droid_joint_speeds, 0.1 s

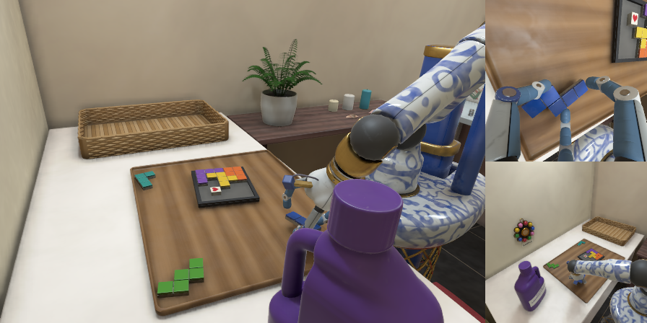R joints -66 38 -66 112 8 52 149, 464 -6 60, 2 -47 -88, -86 -46 23, 63, tips 0 -35 146, 37 21 146, -36 19 147. Torso joints 500. Camera 961 347 471, -61 -67 -42, -75 67 2

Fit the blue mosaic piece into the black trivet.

[-0.05, -0.13, -0.05, 0.11, -0.12, -0.14, -0.16, 0.67, 0.000, 0.000, 0.000, 0.000, 0.000, 0.000, 0.000, 0.000, 0.000, 0.000]
